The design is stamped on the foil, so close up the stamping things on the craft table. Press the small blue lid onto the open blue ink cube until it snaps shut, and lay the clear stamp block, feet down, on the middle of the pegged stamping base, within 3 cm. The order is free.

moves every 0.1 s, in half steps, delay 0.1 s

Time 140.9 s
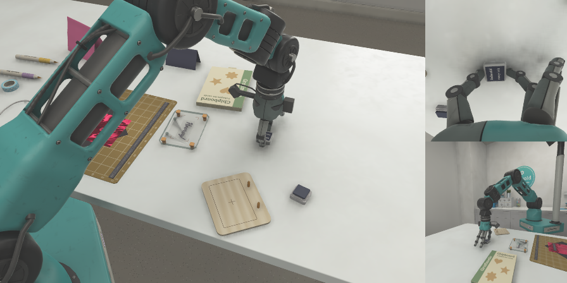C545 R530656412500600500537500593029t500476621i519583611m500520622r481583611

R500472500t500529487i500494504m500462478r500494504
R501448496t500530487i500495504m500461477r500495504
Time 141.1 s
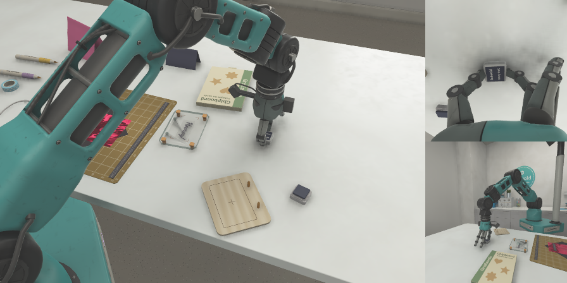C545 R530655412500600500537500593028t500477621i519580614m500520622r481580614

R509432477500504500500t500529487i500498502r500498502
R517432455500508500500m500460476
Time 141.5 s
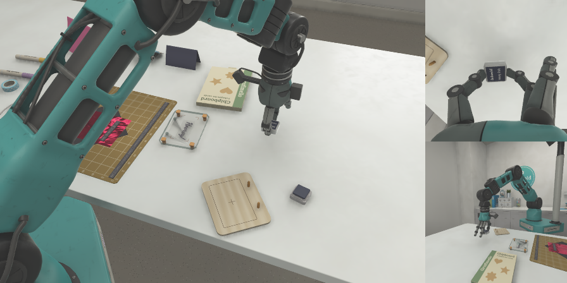C545 R533642405500600500540500592028t500477621i519575617m500520622r481575617

R537494397500514500500
R535500397498516500500i500497502r500497502
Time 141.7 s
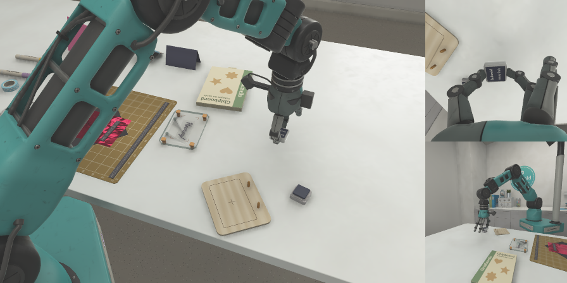C545 R538640392500600500546500589028t500477621i519574618m500520622r481574618

R537504395498516500500i500495503r500495503
R534504401500514500500
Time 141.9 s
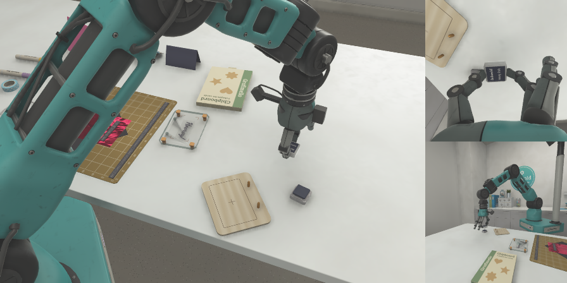C545 R540640384500600500550500587028t500477621i519573618m500520622r481573618

R529506418500512500500i500498501r500498501
R520504441500508500500i500499500r500499500
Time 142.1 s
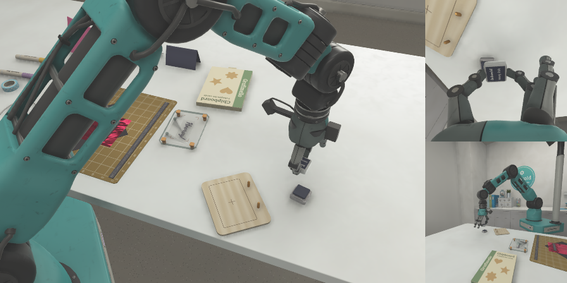C545 R544641373500600500554500584028t500477621i519570620m500520622r481570620

R512502470498504500500
Ri500498501r500498501
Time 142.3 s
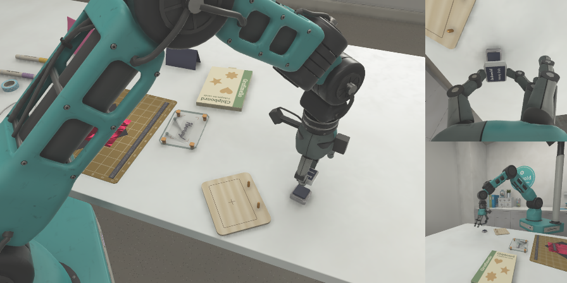C545 R546641368500600500556500583028t500477621i519569620m500520622r481569620

Ri500497501r500497501
hold
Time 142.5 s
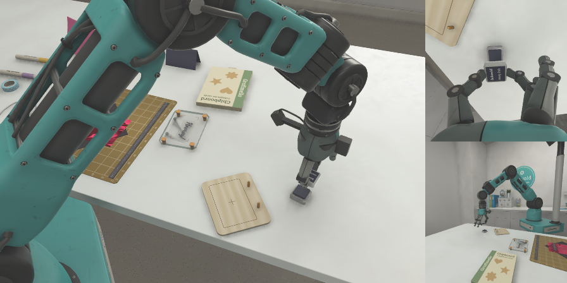C545 R546641368500600499556500583028t500477621i519567621m500520622r481567621

hold
R498504502
R493524503502502500500
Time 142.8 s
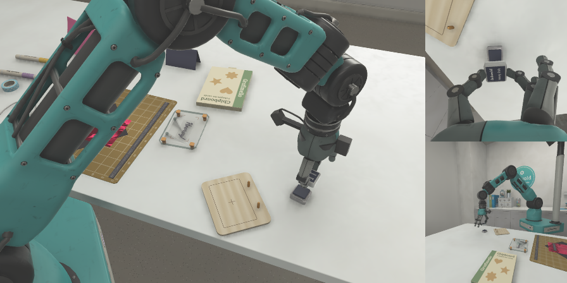C545 R546641368500600499556500583028t500477621i519566621m500520622r481566621

R489544506502504500500
R491548504500504500500
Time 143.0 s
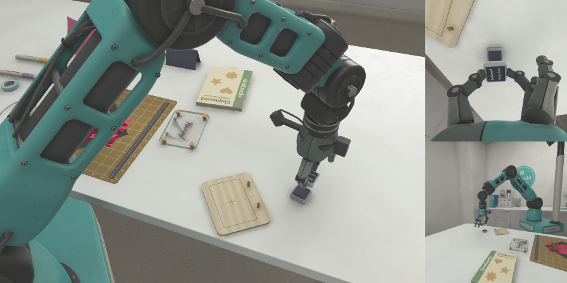C545 R545645368500600500557500582028t500477621i519566621m500520622r481566621

R496540501
R500530500
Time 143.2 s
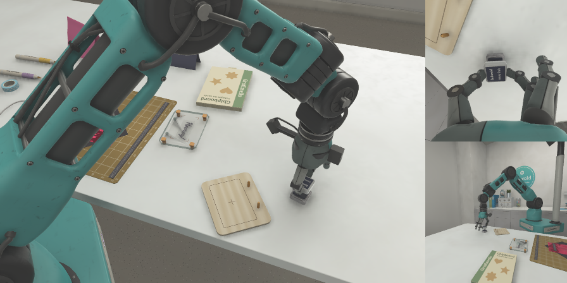C545 R544649369500600500558500581028t500477621i519566621m500520622r481566621

R500524500
R500520500
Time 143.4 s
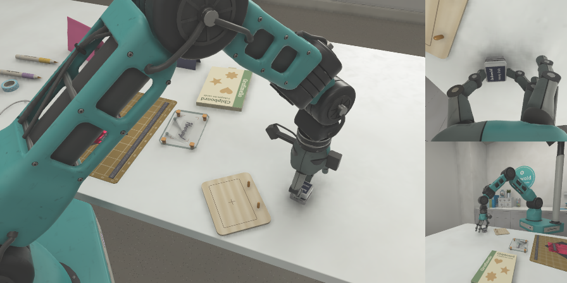C545 R544652369500600500558500581028t500477621i519566621m500520622r481566621

R500518498
R500520500
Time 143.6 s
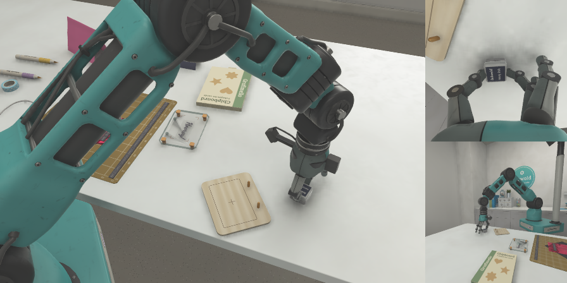C545 R544654369500600500558500581028t500477620i519566621m500520622r481566621

R500524500
R498522500
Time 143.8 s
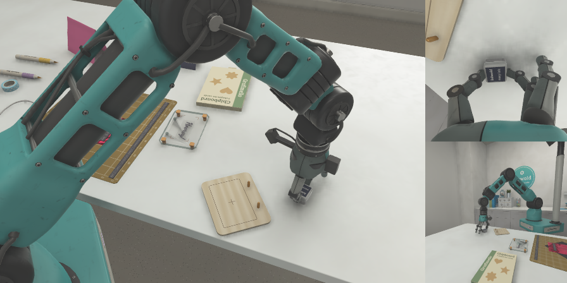C545 R544654369501600500558500581028t500477620i519566621m500520621r481566621

hold
R498508498
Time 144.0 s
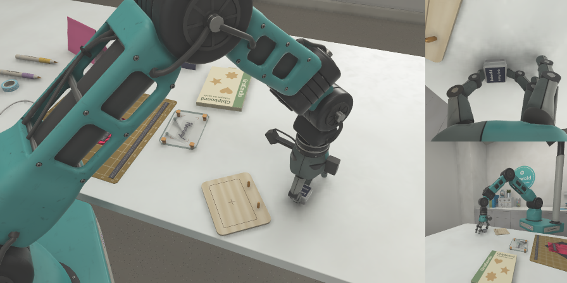C545 R545655369501600500558499581028t500477620i519566621m500520621r481566621

R498496498
R498488500
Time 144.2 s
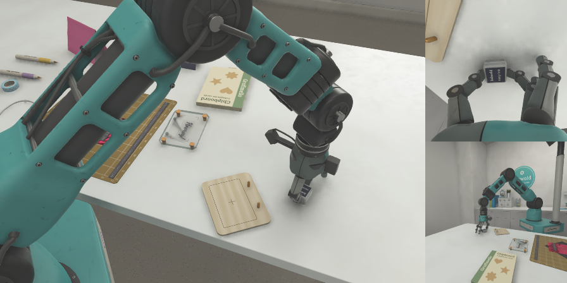C545 R544654369501600500558500581028t500477620i519566621m500520621r481566621

R500482500
R502484500
